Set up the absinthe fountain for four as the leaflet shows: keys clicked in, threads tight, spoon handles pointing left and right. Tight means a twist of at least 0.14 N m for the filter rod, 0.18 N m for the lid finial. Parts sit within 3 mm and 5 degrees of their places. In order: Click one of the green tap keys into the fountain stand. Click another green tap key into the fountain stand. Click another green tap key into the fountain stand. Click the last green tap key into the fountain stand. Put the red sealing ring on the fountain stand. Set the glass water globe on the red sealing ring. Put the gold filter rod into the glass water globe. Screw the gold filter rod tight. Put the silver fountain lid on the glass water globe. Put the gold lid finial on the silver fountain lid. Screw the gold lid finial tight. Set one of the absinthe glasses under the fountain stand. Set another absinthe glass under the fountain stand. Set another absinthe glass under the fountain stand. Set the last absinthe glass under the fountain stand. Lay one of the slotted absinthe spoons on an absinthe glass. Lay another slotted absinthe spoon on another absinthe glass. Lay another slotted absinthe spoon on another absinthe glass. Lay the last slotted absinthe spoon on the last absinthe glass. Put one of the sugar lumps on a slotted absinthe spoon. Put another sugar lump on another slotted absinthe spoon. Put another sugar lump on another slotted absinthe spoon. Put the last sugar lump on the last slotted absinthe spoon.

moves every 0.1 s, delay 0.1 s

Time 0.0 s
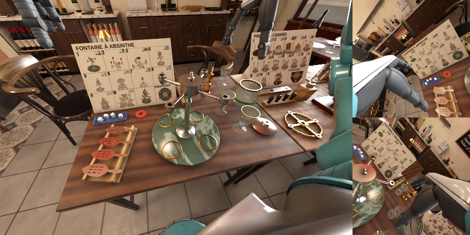C548 R544528338500600500454500589096t515488623i523605624m506606625e603534312 L444514314500600500546500411096t515512623i521394624m504394625e409508254

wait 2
Ri501500500
Ri502500500m501500500
Rm502500500
Rm502500500
hold
Ri501500500
hold
Ri500498501
Rt500505501i500491501m500494500
Rt500511501i500486501m500488500
Rt500512501i500488500m500488500
Rt500513500i500490500m500488500
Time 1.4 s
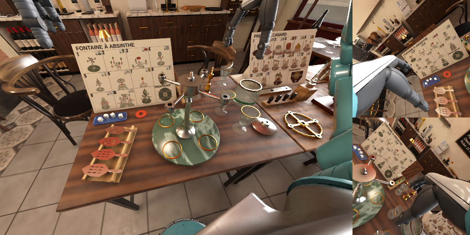C548 R544528338500600500454500589090t515493624i524596626m506600625e603534312 L444514314500600500546500411096t515512623i521394624m504394625e409508254

Rt500512500i500489500m500488500
Rt500512500i500489500m500488500
Rt500512500i500489500m500488500
Rt500511500i500488500m500488500
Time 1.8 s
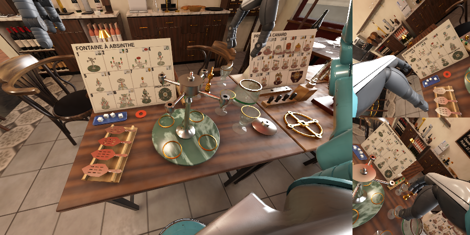C548 R544528338500600500454500589056t515510624i524580626m506583625e603534312 L444514314500600500546500411096t515512623i521394624m504394625e409508254

Rt500510500i500495500m500488500
Rt500509500i500494500m500495500
Rt500503500m500496500
Rt500503500
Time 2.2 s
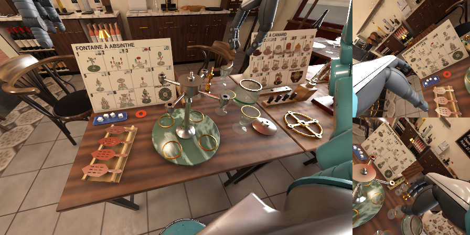C548 R544528338500600500454500589034t515522625i524571626m506571625e603534312 L444514314500600500546500411096t515512623i521394624m504394625e409508254

Rt500502499i500497499m500497499
Rt500508499i500495499m500495499
R497505505t500501500i500501500m501500500e503501498
R492514512499498501500i500502500e506501495
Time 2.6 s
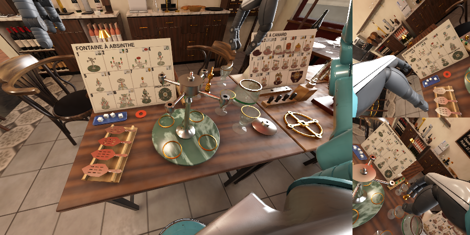C548 R544528338500600500454500589025t515527624i524566625m506567625e603534312 L444514314500600500546500411096t515512623i521394624m504394625e409508254

R486524522499497501500m500502501e506502495
R481532530499497501500i500501500e502507499
R478536535498496502500t500499500e496511504
R477537537498496502500
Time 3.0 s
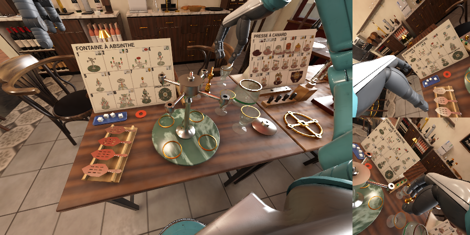C548 R537539348499600498450501587029t515525624i524569625m506569626e605536311 L444515314500600500546500411096t515512623i521394624m504394625e409509254

R476537538499496502500
R476536539500496501500
R477534541500497501500
R477531543
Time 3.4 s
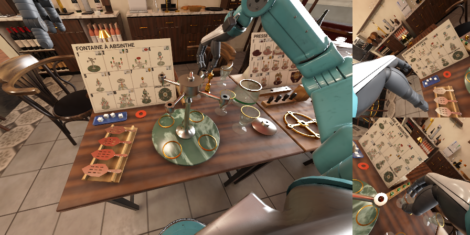C548 R527555365498600495445503583030t515524624i524569625m506569626e598541316 L444515314500600500546500411096t515512623i521394624m504394625e409509254

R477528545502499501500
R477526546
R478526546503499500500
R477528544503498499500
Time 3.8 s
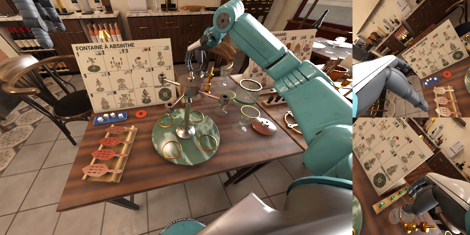C548 R517566384497600496444502583030t515524624i524569625m506569626e586546323 L444515314500600500546500411096t515512623i521394624m504394625e409508254

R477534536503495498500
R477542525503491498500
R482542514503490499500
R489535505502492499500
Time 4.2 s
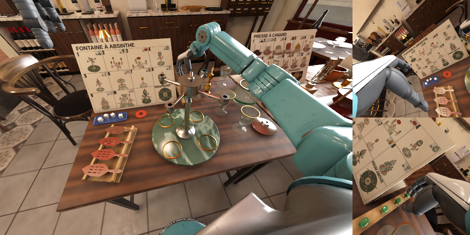C548 R509580396499600498437501578030t515524624i524569625m506569626e571550327 L444515314500600500546500411096t515512623i521394624m504394625e409508254

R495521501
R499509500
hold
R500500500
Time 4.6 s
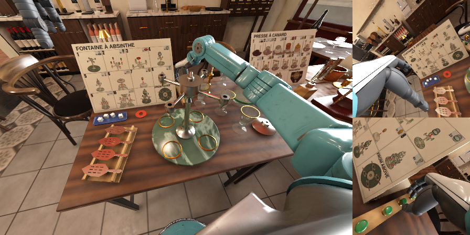C548 R506590398500600500432500573030t515524624i524569625m506569626e568555326 L444515314500600500546500411096t515512623i521394624m504394625e409508254

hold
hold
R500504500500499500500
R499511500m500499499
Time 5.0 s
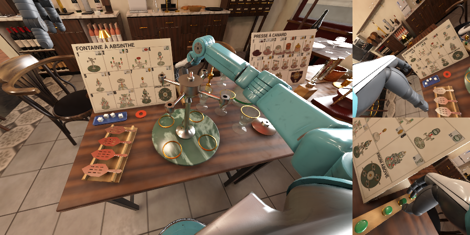C548 R506590398500600500432500573030t515524624i524569625m506569626e568555326 L444515314500600500546500411096t515512623i521394624m504394625e409508254

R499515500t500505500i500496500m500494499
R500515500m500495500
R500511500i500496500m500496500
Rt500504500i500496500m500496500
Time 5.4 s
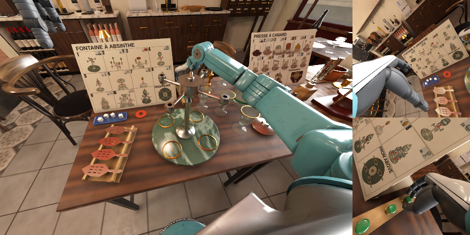C548 R506596398500600500432500573022t515528624i524566625m506564625e568557326 L444515314500600500546500411096t515512623i521394624m504394625e409509254

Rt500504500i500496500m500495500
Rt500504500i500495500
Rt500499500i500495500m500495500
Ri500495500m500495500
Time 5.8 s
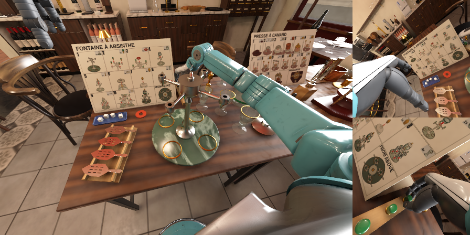C548 R506596398500600500432500573014t515532624i524561625m506560625e568558326 L444515314500600500546500411096t515512623i521394624m504394625e409509254

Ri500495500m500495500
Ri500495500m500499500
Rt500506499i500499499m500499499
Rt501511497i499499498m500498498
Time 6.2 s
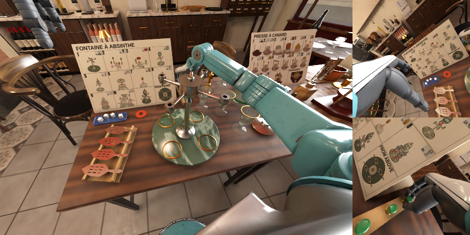C548 R506596398500600500432500573013t515528625i524557626m506556626e568558326 L444515314500600500546500411096t515512623i521394624m504394625e409508254

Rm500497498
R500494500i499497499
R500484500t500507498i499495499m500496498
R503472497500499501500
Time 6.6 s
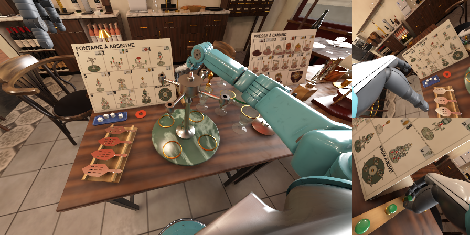C548 R506595398500600500432500573010t515532624i524559625m506556625e568557326 L444515314500600500546500411096t515512623i521394624m504394625e409508254

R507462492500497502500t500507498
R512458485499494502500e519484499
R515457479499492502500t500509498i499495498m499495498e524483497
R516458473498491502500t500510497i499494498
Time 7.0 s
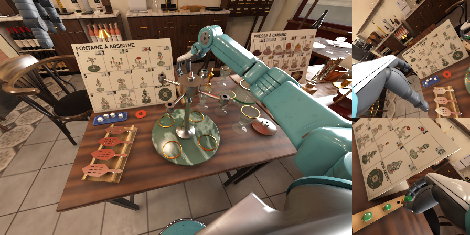C548 R510578393498600500427499569010t515532624i524558625m507556625e573552326 L444515314500600500546500411096t515512623i521394624m504394625e409508254

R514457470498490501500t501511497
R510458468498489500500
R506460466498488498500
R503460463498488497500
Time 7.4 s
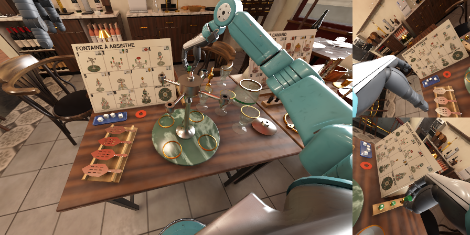C548 R515561380497600498418499557010t515532624i524558625m506556625e581546324 L444515314500600500546500411096t515512623i521394624m504394625e409508254

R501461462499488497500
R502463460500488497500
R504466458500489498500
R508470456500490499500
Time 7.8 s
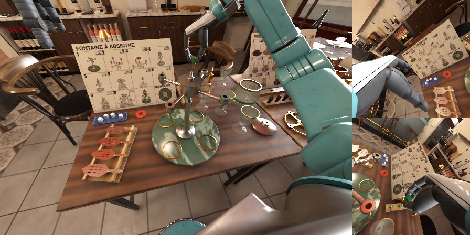C548 R516545364502600498409503542010t515532624i524558625m506556625e583540324 L444515314500600500546500411096t515512623i521394624m504394625e409508254

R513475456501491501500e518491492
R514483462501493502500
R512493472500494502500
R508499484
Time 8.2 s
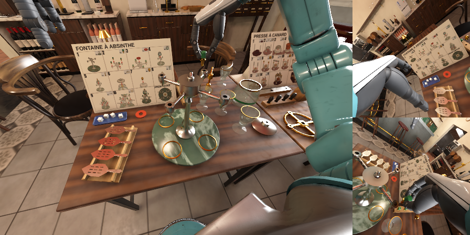C548 R521535347501600501405500531010t515532624i524558625m506556625e590537321 L444514314500600500546500411096t515512623i521394624m504394625e409509254

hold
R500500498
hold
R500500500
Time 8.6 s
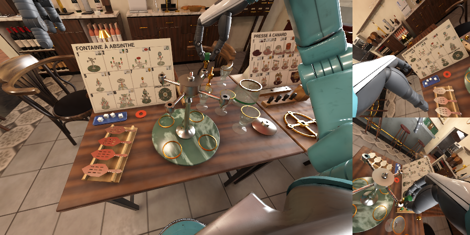C548 R523536344500600500404500529010t515532624i524558625m506556625e593537319 L444515314500600500546500411096t515512623i521394624m504394625e409508254

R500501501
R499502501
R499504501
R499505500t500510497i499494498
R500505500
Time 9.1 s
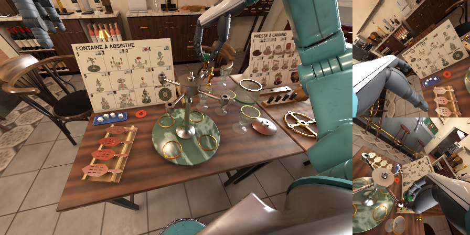C548 R523536344500600500404500529010t515532624i524558625m506556625e593538319 L444515314500600500546500411096t515512623i521394624m504394625e409508254

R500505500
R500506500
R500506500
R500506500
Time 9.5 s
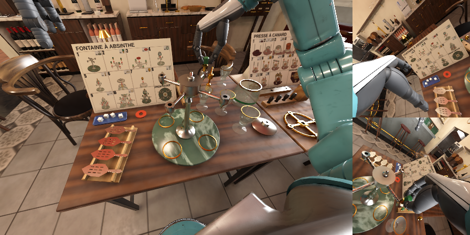C548 R522539344500600500404500529010t515532624i524558625m506556625e594539319 L444515314500600500546500411096t515512623i521394624m504394625e409508254

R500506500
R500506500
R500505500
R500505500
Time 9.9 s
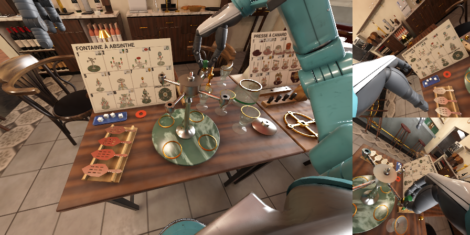C548 R523541344500600500404500529010t515532624i524558625m506556625e595540318 L444515314500600500546500411096t515512623i521394624m504394625e409508254

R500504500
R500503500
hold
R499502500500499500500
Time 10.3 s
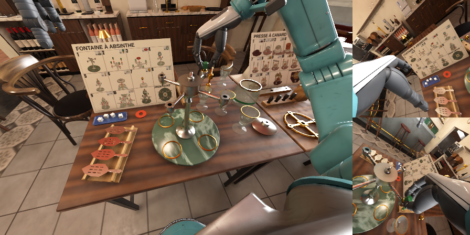C548 R523543344500600500404500529009t515532624i524557625m506555625e596541318 L444515314500600500546500411096t515512623i521394624m504394625e409508254

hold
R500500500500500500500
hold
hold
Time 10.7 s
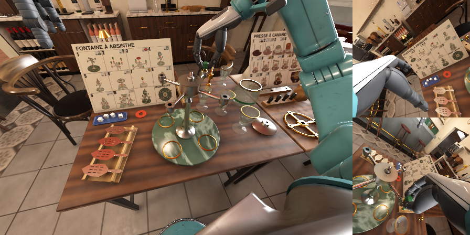C548 R523543344500600500404500529009t515532624i524557625m506555624e596541318 L444515314500600500546500411096t515512623i521394624m504394625e409508254

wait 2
R499501500500501500500t500506499i499497499m500498500
R499502500t500501500i500499500m500499500
R499502500500501500500t500499500i500501500m500501500
Rt500499500i500502500m500502500
R500502500t500499500i500503500m500503500
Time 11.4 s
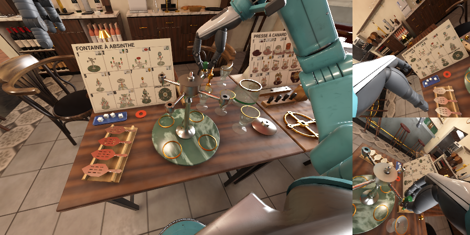C548 R522543344500600500405500530011t514530624i524557625m506555625e596541318 L444514314500600500546500411096t515512623i521394624m504394625e409508254

R500499500t500502500i500499500m500500499
R500488500500499500500t501496500i500505500m500505500
R500481503499497500500t501492499i500509500m500511500
R501496516498492500500t501491500i500510500m500511501
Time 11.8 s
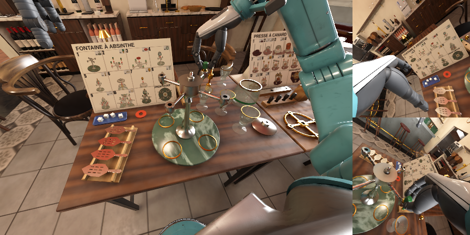C548 R522541344500600500405500530015t514529624i524559625m506558624e595540318 L444514314500600500546500411096t515512623i521394624m504394625e409508254

R500518530496487501500t500497500
R495536534496485501500t500501500
R489543530498485501500t500503500m501501500
R485546524501486501500
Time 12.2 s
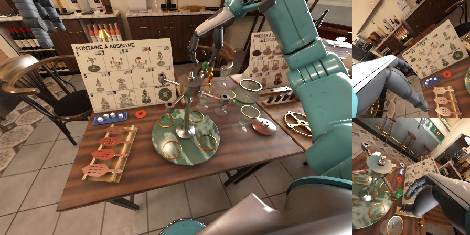C548 R522546354499600495401500514031t515522624i524569625m506569625e589542321 L444515314500600500546500411096t515512623i521394624m504394625e409508254

R484548522502487500500
R485549522502487500500
R486548523503488500500
R488548522504489500500
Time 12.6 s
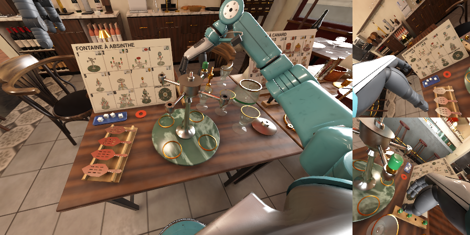C548 R515567364499600496400499493030t515524624i524569625m507569625e581550324 L444514314500600500546500411096t515512623i521394624m504394625e409508254

R491547519503490500500e481511503
R495539514502493500500e487508502
R497527508502496500500
R499514503
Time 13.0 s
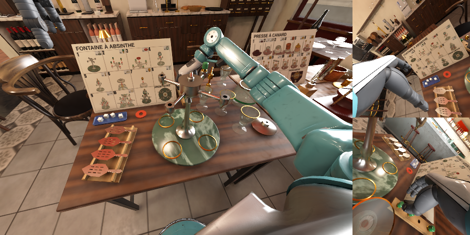C548 R511586373499600499402499479030t515524624i524569625m507569625e573556325 L444515314500600500546500411096t515512623i521394624m504394625e409508254

R500504501501499500500
hold
hold
R500507499500501499500
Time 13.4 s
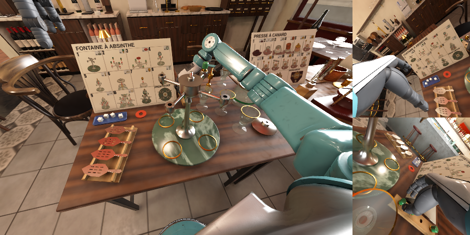C548 R511589373499600500403499477030t515524624i524569625m507569625e572557325 L444514314500600500546500411096t515512623i521394624m504394625e409508254

R500514499t500502500i500498500m500498500
R500516499t500504500i500496500m500495500
R500514499t500504500
R500509500t500504500i500496500m500495500
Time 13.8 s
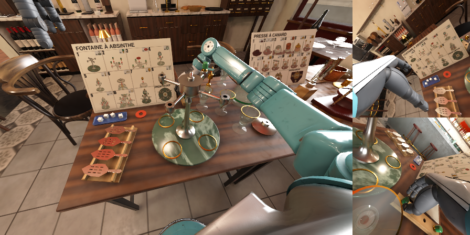C548 R511594373500600500403500478026t515526624i524567625m507567625e573559325 L444514314500600500546500411096t515512623i521394624m504394625e409508254

Rt500504500i500496500m500495500
Ri500496500m500495500
Rt500504500i500496500m500495500
Rt500499500i500496500m500495500
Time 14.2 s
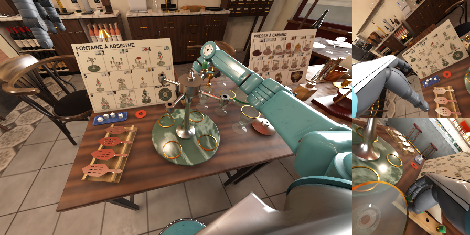C548 R511596373500600500403500478016t515530624i524562625m507561625e573560324 L444514314500600500546500411096t515512623i521394624m504394625e409508254

Ri500496500m500495500
Ri500495500m500499500
Ri500495500m500501500
Rt500502500i499500500m500499500
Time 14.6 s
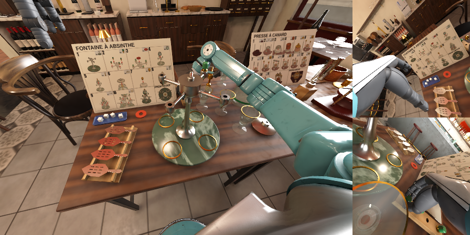C548 R511596373500600500403500478013t515529624i524558625m507556626e573560324 L444514314500600500546500411096t515512623i521394624m504394625e409508254

Rt500507499i499499499m499496499
R501498500t501511497i499497498m499494498
R500490500t501509498
R500479499t500509498i499495499
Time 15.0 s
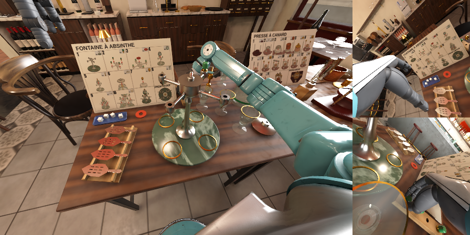C548 R511596373500600500403500478011t515531624i524558625m506555625e573560324 L444514314500600500546500411096t515512623i521394624m504394625e409508254

R499467497499501500500t500508498
R498458494499502499500
R496453488499503499500i499495498
R494451482499504499500
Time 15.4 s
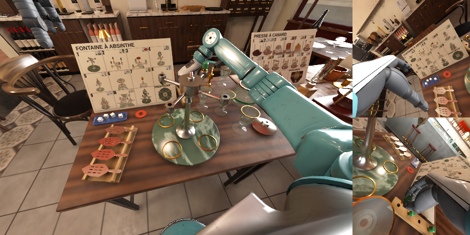C548 R511583372501600500402501479010t515531624i524557626m506555625e573555326 L444514314500600500546500411096t515512623i521394624m504394625e409508254

R494451478499505499500e506481501
R494452476499506499500t500510497i499494498m500495498
R495454474499507499500t500511497
R496455473499507500500i498493498m500494498
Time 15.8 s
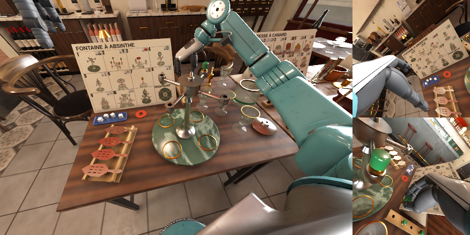C548 R509562363502600499401502486010t515531624i524557625m506555625e575547326 L444515314500600500546500411096t515512623i521394624m504394625e409508254

R499455472499507500500
R503456470499508501500t501511497
R511460467500508502500
R518466464500507502500e522487493
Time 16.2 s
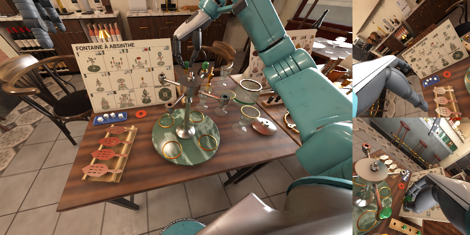C548 R508543351502600498400502497009t515531624i524557626m506554626e576540326 L444515314500600500546500411096t515512623i521394624m504394625e409509254

R522475460500505502500e527490490
R524483457500503501500
R526489454
R526494453500499500500
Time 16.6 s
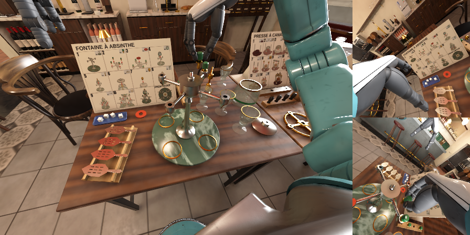C548 R517532334499600499400499506009t515531624i524557626m506554626e587536322 L444514314500600500546500411096t515512623i521394624m504394625e409508254

R525500454500498500500
R523506457500498499500
R517512469
R509515482
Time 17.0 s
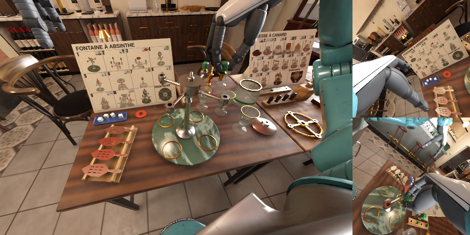C548 R528531315500600501400500505009t515531624i524557626m506554626e599536316 L444515314500600500546500411096t515512623i521394624m504394625e409509254

R503511492
Rt499510498i499494498m500496498
Rt499508498i499495498m500497498
hold
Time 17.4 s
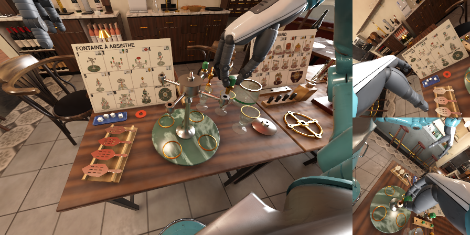C548 R530535310500600500400500504010t515531624i524557626m506554626e605537312 L444515314500600500546500411096t515512623i521394624m504394625e409509254

hold
R501501501
R501503501
R500504501
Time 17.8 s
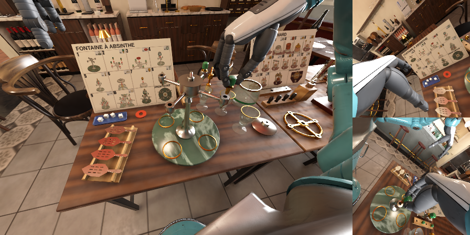C548 R530536310500600500400500504010t515531625i524557625m507555625e605538311 L444515314500600500546500411096t515512623i521394624m504394625e409508254

R500505501
R500506500
R500506500
R500506500
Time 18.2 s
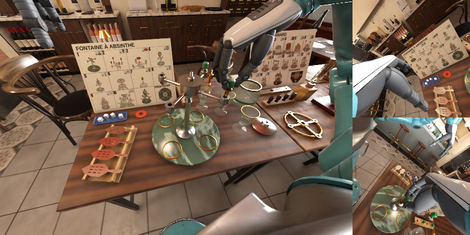C548 R530538310500600500400500504010t515531625i524557625m507555625e606538310 L444515314500600500546500411096t515512623i521394624m504394625e409508254

R500506500
R500505500
R500505500
R500506500
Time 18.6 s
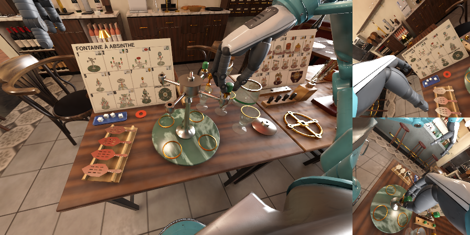C548 R530540310500600500400500504010t515531625i524557625m507555625e608539309 L444515314500600500546500411096t515512623i521394624m504394625e409508254

R500506500
R500505500
hold
Rt501510497
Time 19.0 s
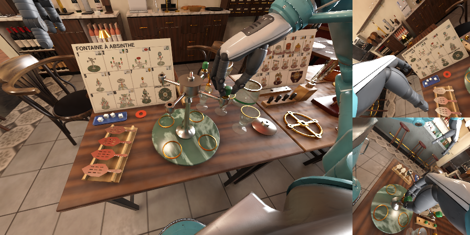C548 R530542310500600500400500504010t515531624i524557625m507555625e609540308 L444515314500600500546500411096t515512623i521394624m504394625e409508254

Rt501511497m499495498
Rt501512497i499494498
Rt501508498i499496499m500496499
R500501500500501500500t500502500i500499500m500499500
Rt500499500i500501500m501501500
Rt500498500i500501500m500502500
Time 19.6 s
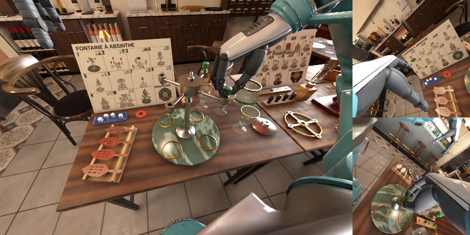C548 R530543310500600500400500505011t515530625i524558626m506555626e609540307 L444515314500600500546500411096t515512623i521394624m504394625e409509254

Rt500498500i500502500m500503500
Rt500497500i500503500m500503500
R500497500t500494500i500509500m500510500
R500488500t501496500m500510500
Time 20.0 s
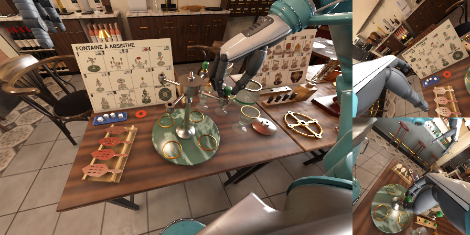C548 R530543310500600500400500505017t514527625i524560626m507558626e610540307 L444515314500600500546500411096t515512623i521394624m504394625e409508254

R501483505500499500500t501501500i500503500m500505500
R502489521499499500500t501499500i500503500m500505500
R507499535497500500500t500499500
R515506542496502499500t500499500i500503500
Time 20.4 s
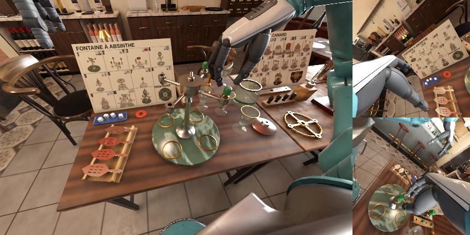C548 R531538316500600499400500504027t515525625i524567626m507567626e606539311 L444515314500600500546500411096t515512623i521394624m504394625e409508254

R522511542496504498500e508502493
R525518539498506499500
R526525534500506499500
R526531530502506500500
